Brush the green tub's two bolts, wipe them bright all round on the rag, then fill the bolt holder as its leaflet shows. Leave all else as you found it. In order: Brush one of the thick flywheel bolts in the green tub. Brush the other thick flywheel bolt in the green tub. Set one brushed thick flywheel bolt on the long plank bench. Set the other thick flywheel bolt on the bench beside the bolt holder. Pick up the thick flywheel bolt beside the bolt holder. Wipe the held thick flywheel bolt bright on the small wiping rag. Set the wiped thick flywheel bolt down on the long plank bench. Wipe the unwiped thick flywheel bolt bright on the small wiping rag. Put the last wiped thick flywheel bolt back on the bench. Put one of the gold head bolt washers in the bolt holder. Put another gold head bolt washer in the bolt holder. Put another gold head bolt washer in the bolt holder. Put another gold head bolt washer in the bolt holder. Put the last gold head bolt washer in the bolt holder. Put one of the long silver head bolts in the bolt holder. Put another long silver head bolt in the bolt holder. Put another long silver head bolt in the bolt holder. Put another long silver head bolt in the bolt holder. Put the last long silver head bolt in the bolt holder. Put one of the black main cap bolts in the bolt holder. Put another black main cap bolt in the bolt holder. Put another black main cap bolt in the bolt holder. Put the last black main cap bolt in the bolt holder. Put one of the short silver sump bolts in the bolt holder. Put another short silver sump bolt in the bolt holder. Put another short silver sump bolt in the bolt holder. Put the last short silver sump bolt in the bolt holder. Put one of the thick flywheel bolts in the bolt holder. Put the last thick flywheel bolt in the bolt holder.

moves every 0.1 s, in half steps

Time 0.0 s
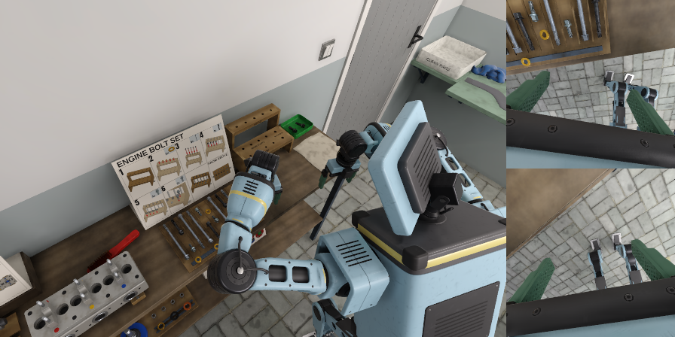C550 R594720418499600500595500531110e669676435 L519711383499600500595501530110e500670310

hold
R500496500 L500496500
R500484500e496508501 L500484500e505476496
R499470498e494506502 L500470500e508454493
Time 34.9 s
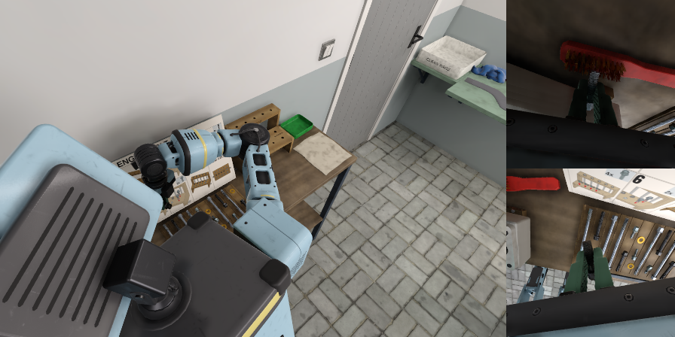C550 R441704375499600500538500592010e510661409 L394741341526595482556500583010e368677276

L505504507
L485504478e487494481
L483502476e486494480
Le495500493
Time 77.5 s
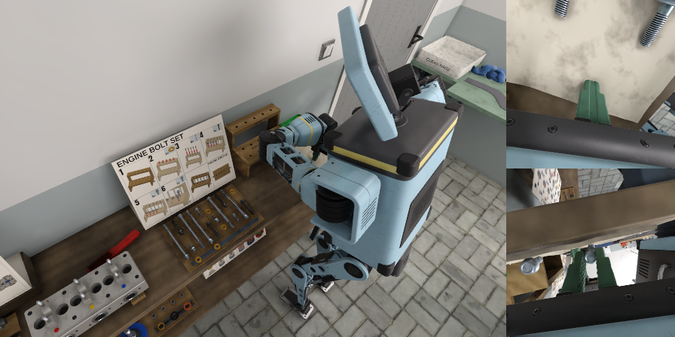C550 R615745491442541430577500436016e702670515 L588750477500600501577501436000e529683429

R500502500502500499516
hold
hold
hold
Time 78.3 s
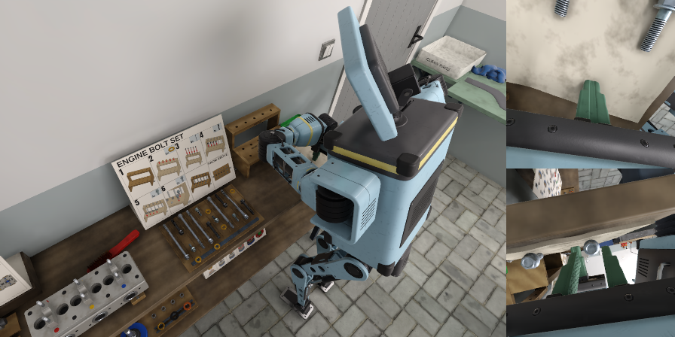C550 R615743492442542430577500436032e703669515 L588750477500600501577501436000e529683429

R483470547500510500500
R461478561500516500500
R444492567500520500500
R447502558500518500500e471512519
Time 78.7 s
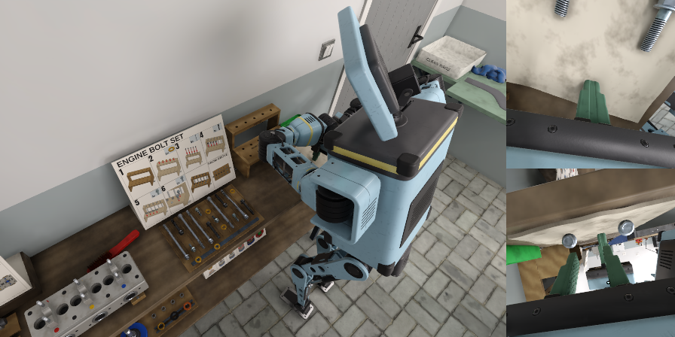C550 R606739505434542438568500427035e702669516 L588750477500600501577501436000e529683429

R463504539500512500500
R480502522500508500500
hold
R499500503
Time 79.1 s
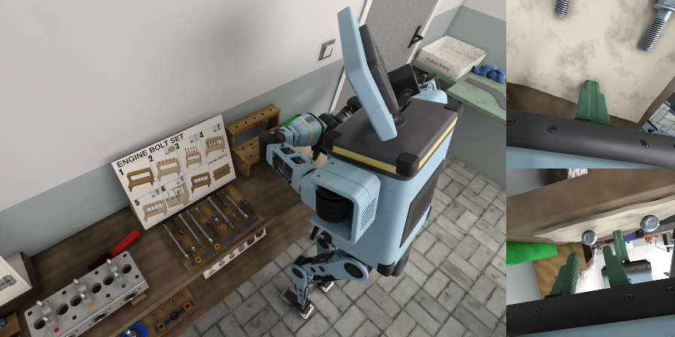C550 R602739509431542441565500424035e698670518 L588750477500600501577501436000e529684429

hold
R500500500
R499506496
R496516495
R493522492500502500500
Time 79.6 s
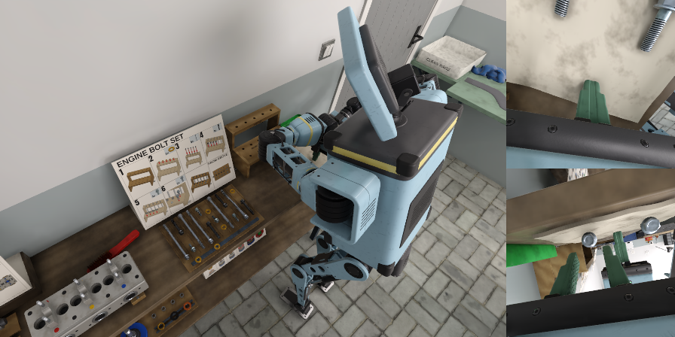C550 R602741508431542441565500424035e698671518 L588750477500600501577501436000e529684429

R490524489
R488522490
R488516491
R492508495
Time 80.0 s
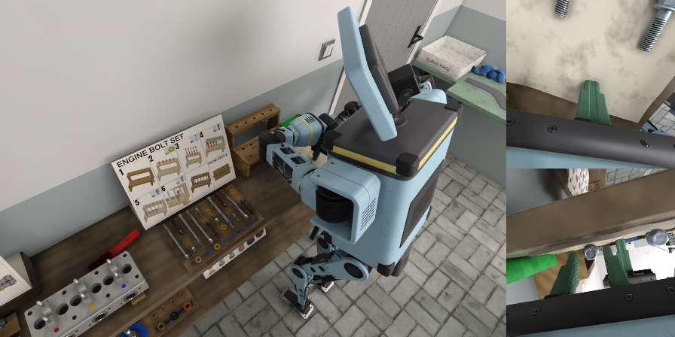C550 R599745506430542442564500423035e695674519 L588750477500600501577501436000e529684429

hold
R500502500
R500502500500500500465
hold
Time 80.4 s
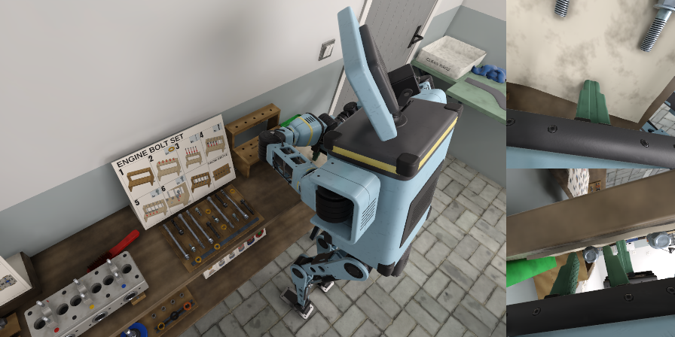C550 R599746506430542442564500423034e695674520 L588750477500600501577501436000e529684429

R501500502
hold
hold
hold
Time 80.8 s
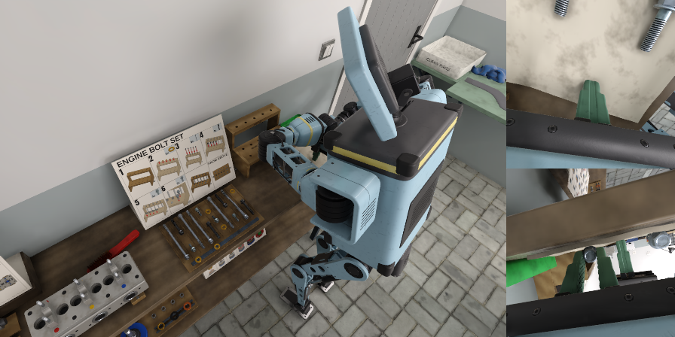C550 R599746506430542442564500423018e695674520 L588750477500600501577501436000e529684429

R500484500
R500468500503500501500
R501458497516488513500
R500460494529476528500
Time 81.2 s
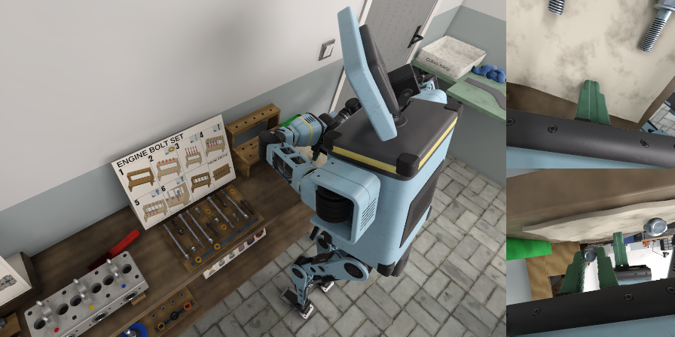C550 R599739506431542441568511428018e697671519 L588750477500600501577501436000e529684429

R500474489542464540500
R502490489553456547500
R502498489556454550500
R502500489557454551500
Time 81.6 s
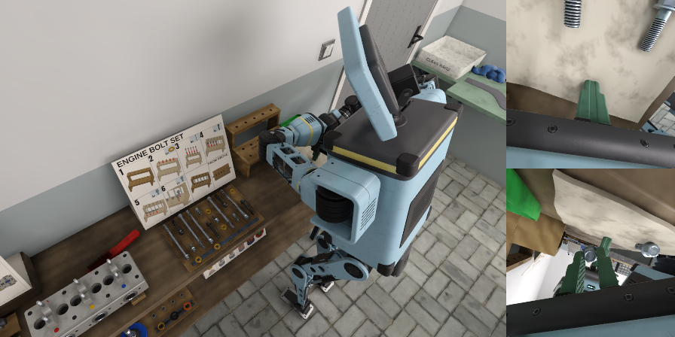C550 R600736503435543437573559466018e698671518 L588750477500600501577501436000e529684429

R502500487557454551500
R500498489557452551500
R502500489557452551500
R502500489557454551500e499494503
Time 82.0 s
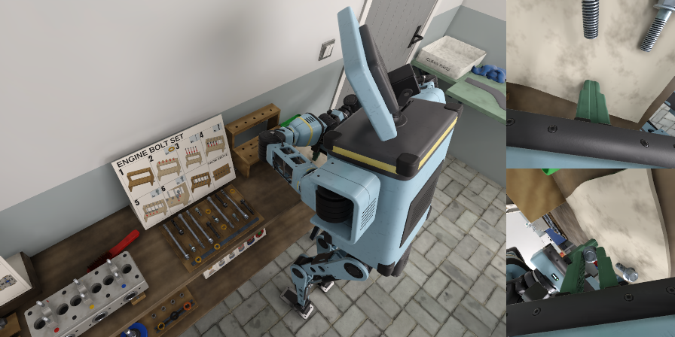C550 R600736500441547434545587521018e697672518 L588750477500600501577501436000e529684429

R503500490557454551500
R501500491559454551500
R501500491557452551500
R501500491555452552500
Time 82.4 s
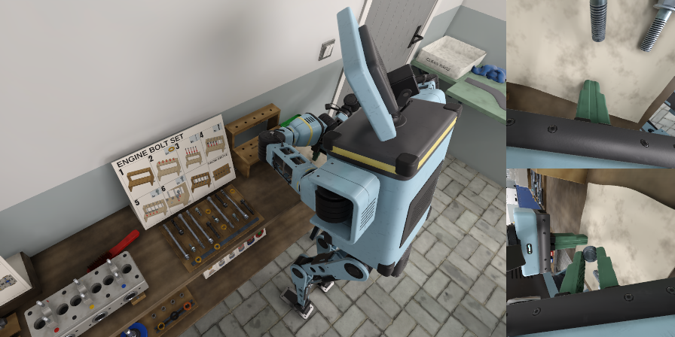C550 R601736498444553436496575566018e698671518 L588750477500600501577501436000e529684429

R503500490553450553500
R503498490553448553500
R502498489551446552500
R500498489549446552500
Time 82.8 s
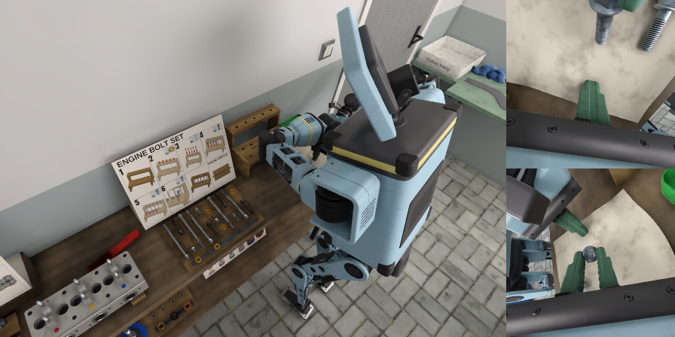C550 R601736496448557437443533576018e699671518 L588750477500600501577501436000e529684429

R500500489547444553500
R503500490549444552500
R503500490549444552500
R501500491549444552500
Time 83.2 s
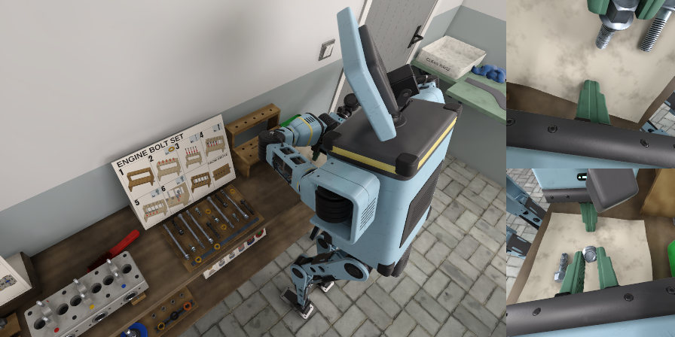C550 R602736493451560437414479546018e698672518 L588750477500600501577501436000e529684429

R500498489549444552500e498494501
R500500489548444550500
R501498491548444550500
R501500491546444551500
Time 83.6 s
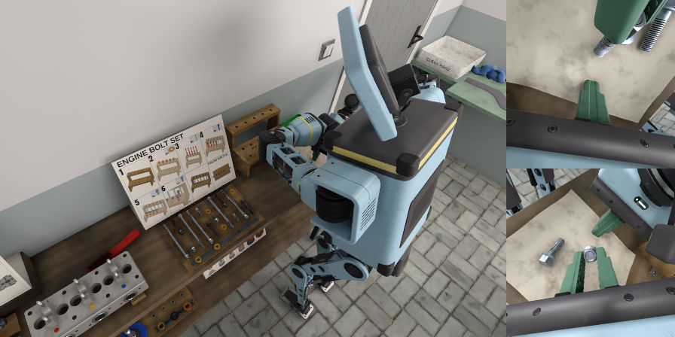C550 R602736491453565440422438493018e699671518 L588750477500600501577501436000e529684429

R500500494542450546500
R500500494535460538500
R501498496525472527500
R501498497515482518500
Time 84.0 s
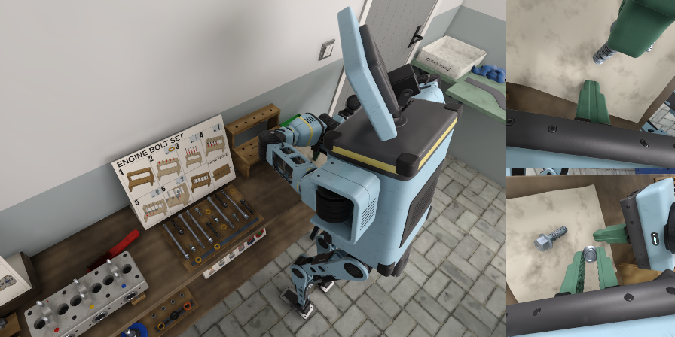C550 R602736490452567443447426458018e700670517 L588750477500600501577501436000e529684429

R500500500
R498500501501498502500
hold
hold
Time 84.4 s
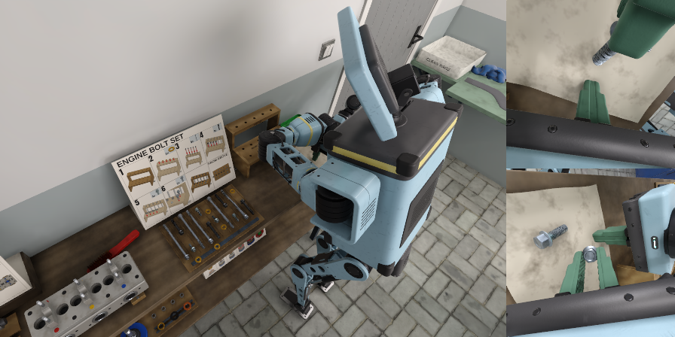C550 R602736490452567443449426456018e700670517 L588750477500600501577501436000e529684429

R500514500500500500500
R500526500
R501526502
R503518501
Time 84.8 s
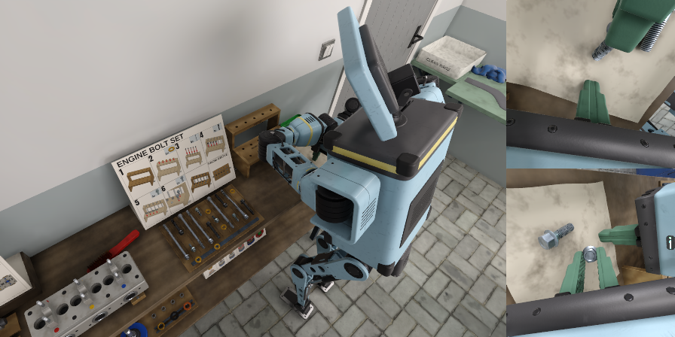C550 R602740490452567443449426456018e699672518 L588750477500600501577501436000e529684429

R502510499
hold
hold
R500502500
R498506501
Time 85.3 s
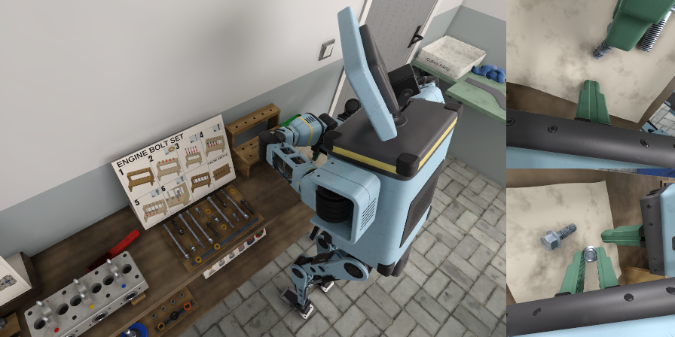C550 R602741490452567443449426456018e699673518 L588750477500600501577501436000e529684429

hold
hold
hold
R500504500
R503504503499504496500
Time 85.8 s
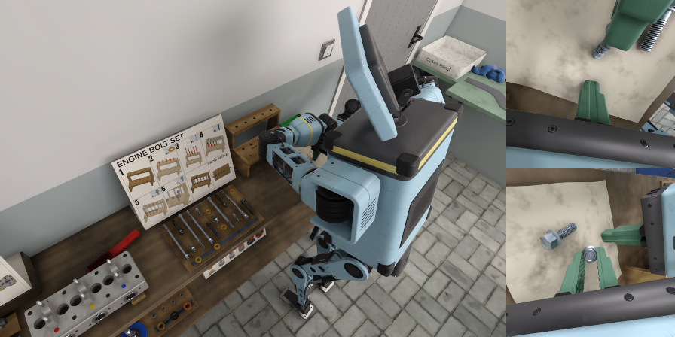C550 R602741490452566443449426457018e698673518 L588750477500600501577501436000e529684429

R516502520484524478500
R531500538467548457500
R537500548459558447500
R536500551459560447500
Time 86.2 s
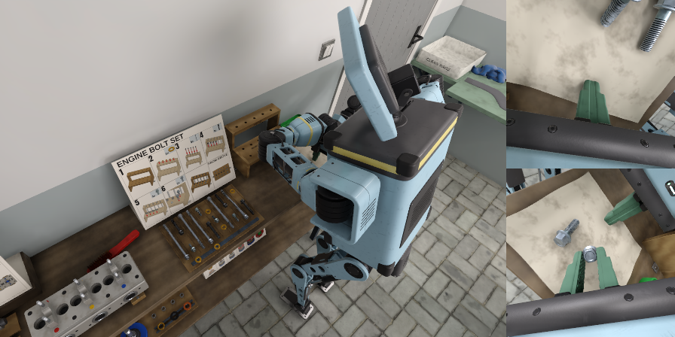C550 R607741498452566442420439497018e701670516 L588750477500600501577501436000e529684429

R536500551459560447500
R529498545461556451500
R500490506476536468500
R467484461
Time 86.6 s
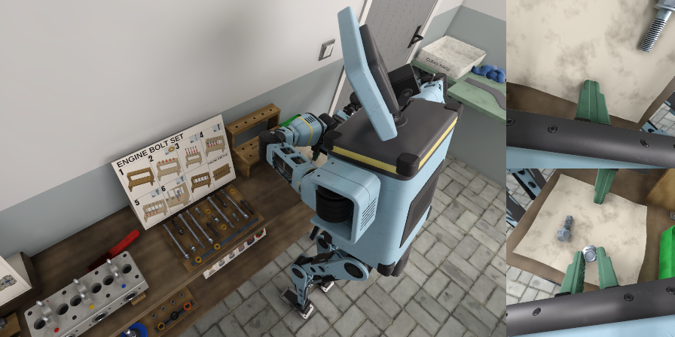C550 R610739502452567443412467535018e703667515 L588750477500600501577501436000e529684429

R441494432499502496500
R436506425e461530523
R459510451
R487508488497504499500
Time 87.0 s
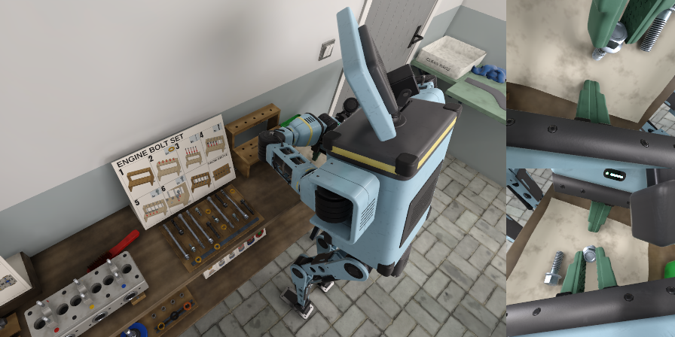C550 R599740490452567443412468536016e697672519 L588750477500600501577501436000e529684429

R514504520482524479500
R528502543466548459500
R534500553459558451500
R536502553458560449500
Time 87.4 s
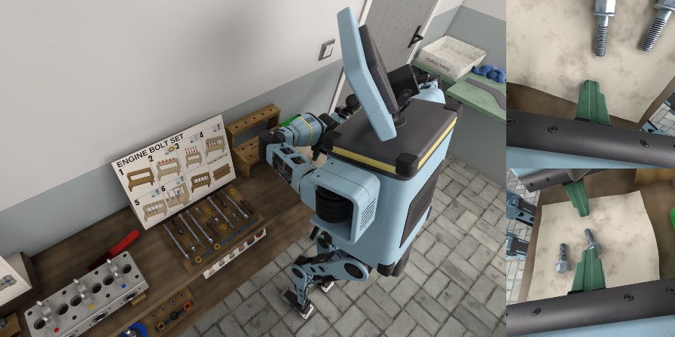C550 R605740499452567443427506568000e700670517 L588750477500600501577501436000e529684429

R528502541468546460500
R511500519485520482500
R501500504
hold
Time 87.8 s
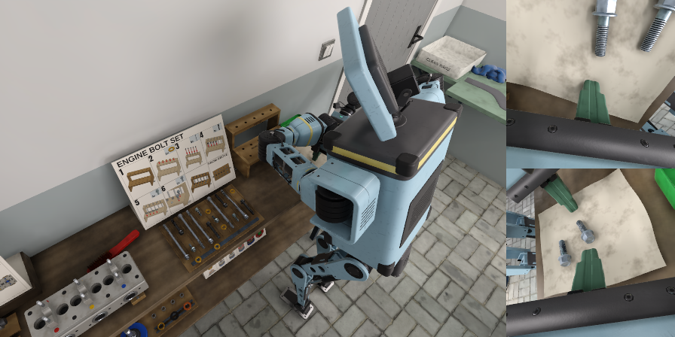C550 R608740503453567443440523577000e701669517 L588750477500600501577501436000e529684429

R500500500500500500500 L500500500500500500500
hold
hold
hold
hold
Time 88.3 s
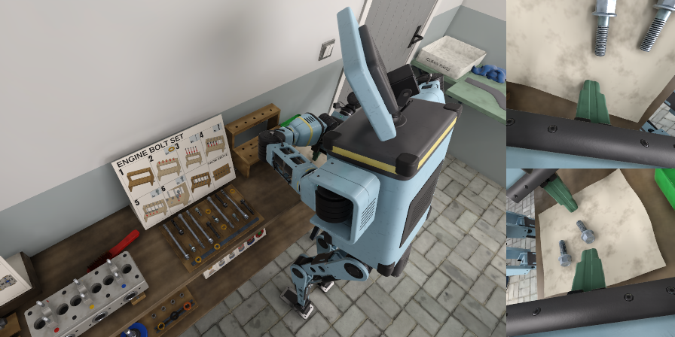C550 R608740503452567443440523577000e701669517 L588750477500600501577501436000e529684429

R500490500497504497534
R500480500492508490500
R499488498482518475500
R499500496470530460500
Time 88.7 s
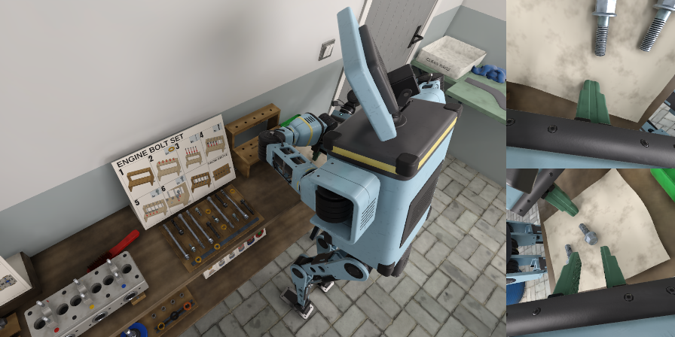C550 R608738502456567441453538579034e701668517 L588750477500600501577501436000e529684429

R497504497462540450500
R497504497457548441500
R496506495456550437500
R496506495456548437500
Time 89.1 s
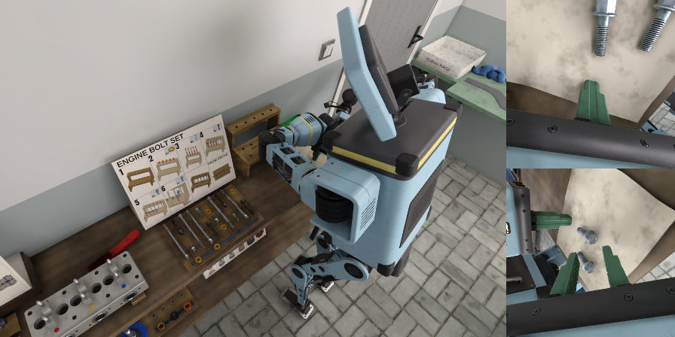C550 R607739501463565434505573569034e697671519 L588750477500600501577501436000e529684429

R496504495454550438500
R496502495454550438500
R494502496454550438500e480506509
R494504496456550437500
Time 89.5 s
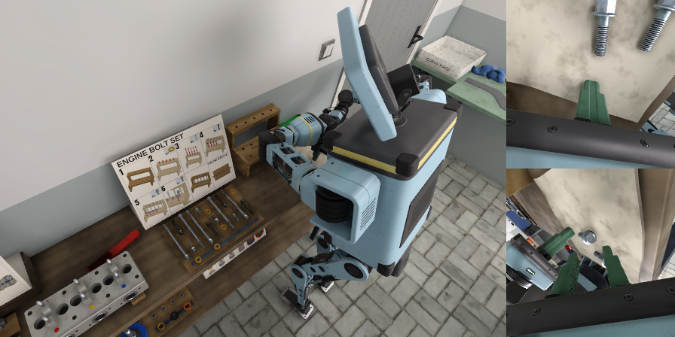C550 R606739500465557426561574529034e693674521 L588750477500600501577501436000e529684429

R492502496456548439500
R494504496454548438500
R492504496454550438500
R492504496456548439500
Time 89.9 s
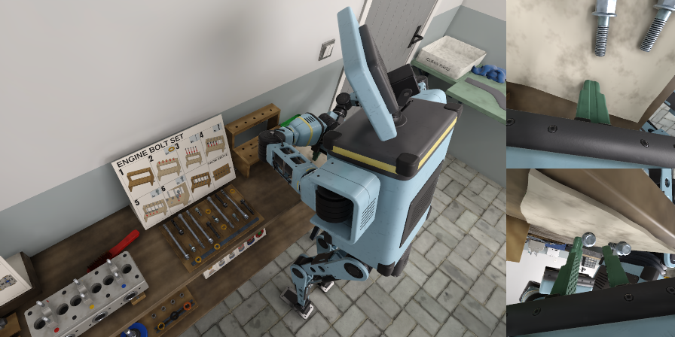C550 R605740500461548421590538479034e690676522 L588750477500600501577501436000e529684429

R493502498461544446500
R494502500466538455500
R496502499476526468500
R497502499486516480500
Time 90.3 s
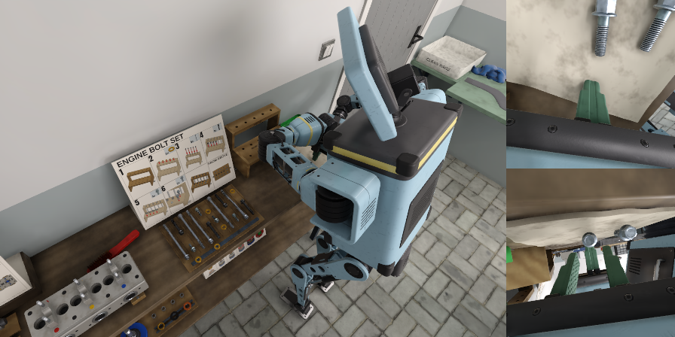C550 R603740499456542421588503452034e690676522 L588750477500600501577501436000e529683429

R498500501494508489500
hold
R500500500
hold
R499502498
R498508494
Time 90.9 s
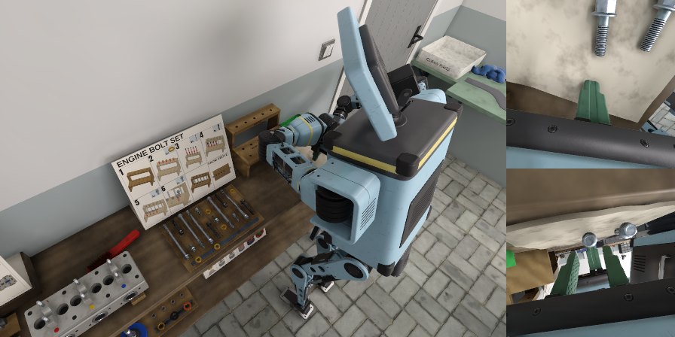C550 R603740499455542421587500450034e690676522 L588750477500600501577501436000e529683429

R496516489e491502505
R493520486
R490520484501498502500
R493518486
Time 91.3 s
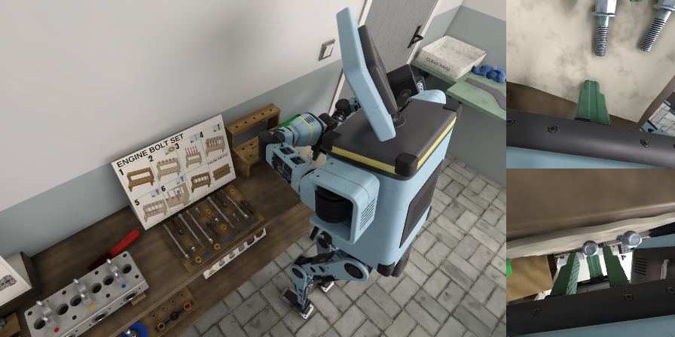C550 R602744496455542421587500451034e688678522 L588750477500600501577501436000e529684429

R496514489500500500500
R498508494
hold
hold
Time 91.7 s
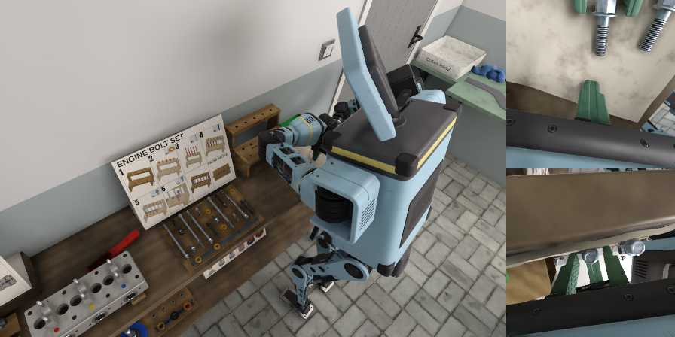C550 R601746495455542421587500451034e687679523 L588750477500600501577501436000e529684429

R500500500500500500466
hold
hold
hold
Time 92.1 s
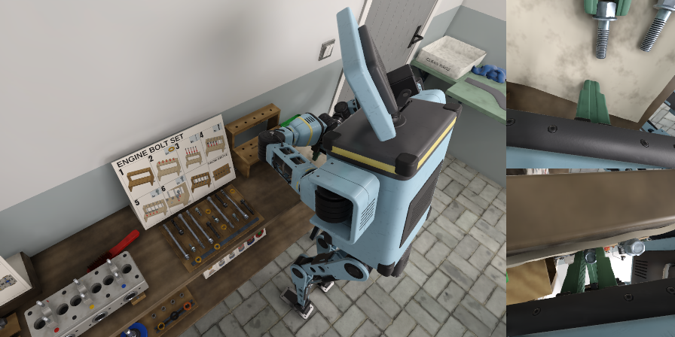C550 R601746495455542421587500451016e687679523 L588750477500600501577501436000e529684429

hold
hold
R498482501
R498466501501498504500
R499462498512488521500
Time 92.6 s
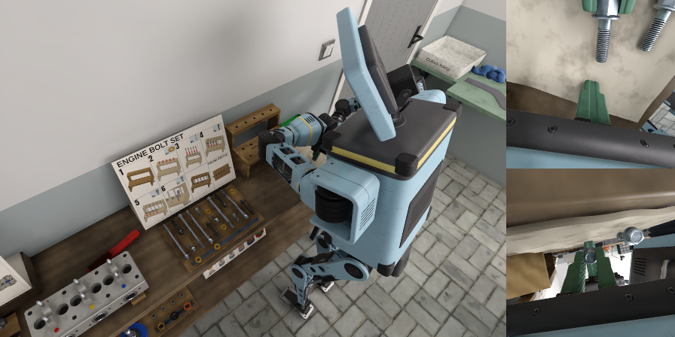C550 R601742495455542421588504453016e689677522 L588750477500600501577501436000e529684429

R501468497525474540500
R503480497535464555500
R503490497539460567500
R502496495541458570500
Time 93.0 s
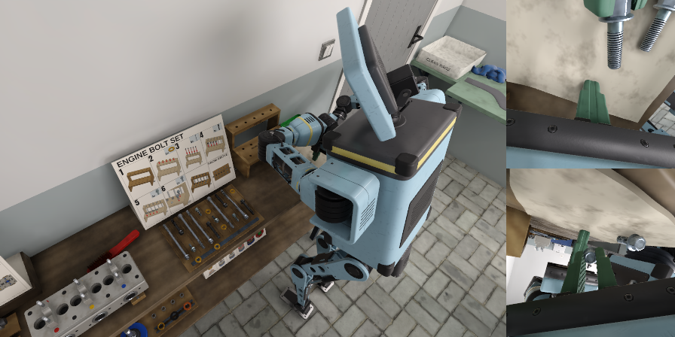C550 R601738494458545421584552485016e691676522 L588750477500600501577501436000e529684429

R501496496543456570500
R501494496544456567500e502494499
R501494496544456567500
R501496497543456570500
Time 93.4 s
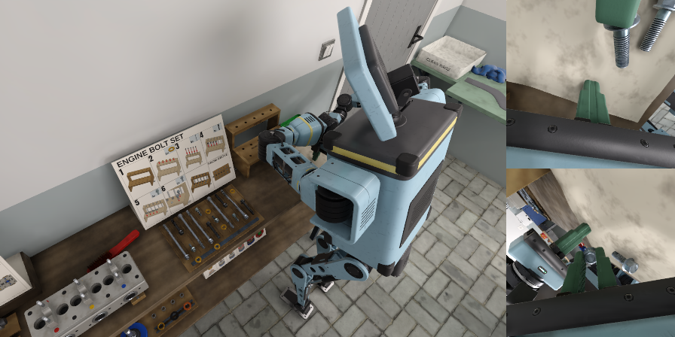C550 R601737493459549423544584531016e692676521 L588750477500600501577501436000e529684429

R503498497543456570500
R501494497543456570500
R501494497543456570500
R501496496542454568500
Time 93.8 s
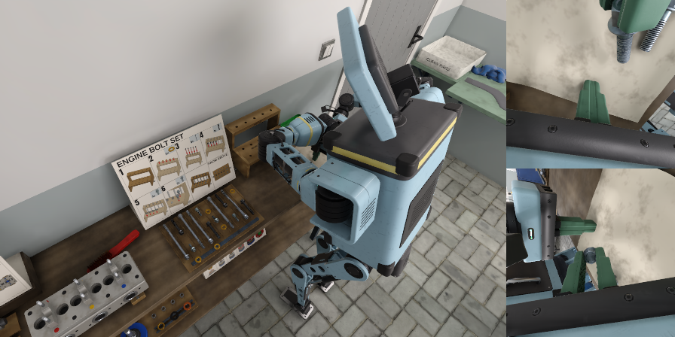C550 R602736492458552426483576563016e694675520 L588750477500600501577501436000e529684429

R501498496544452567500
R501500497545450565500e502496499
R501500497546448562500
R501502497545448560500
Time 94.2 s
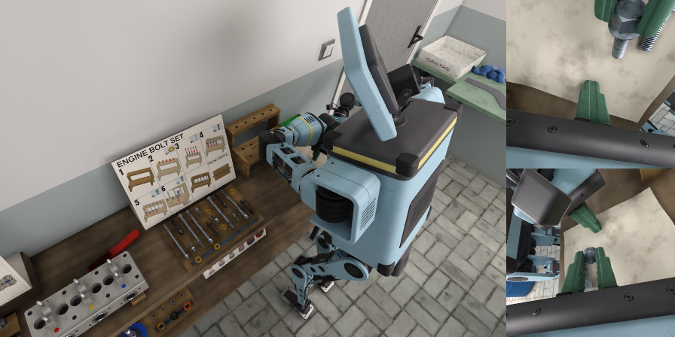C550 R602736491460557428430531564016e695675519 L588750477500600501577501436000e529684429

R503504497545448560500
R501502497545446560500
R501502497547446559500
R501500497547448559500
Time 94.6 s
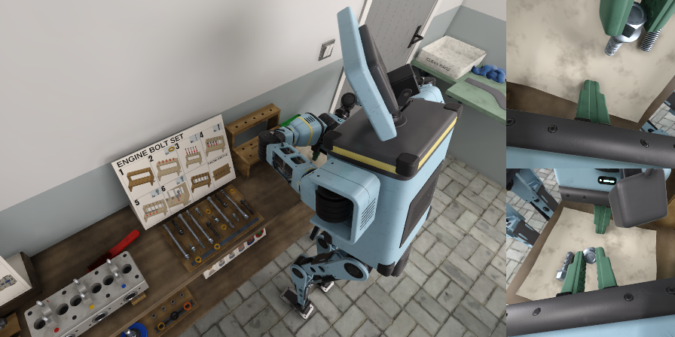C550 R602736491460564434408475531016e696675519 L588750477500600501577501436000e529684429

R501500497545448560500
R499502498545446560500
R499502498545448560500
R499500498541452553500
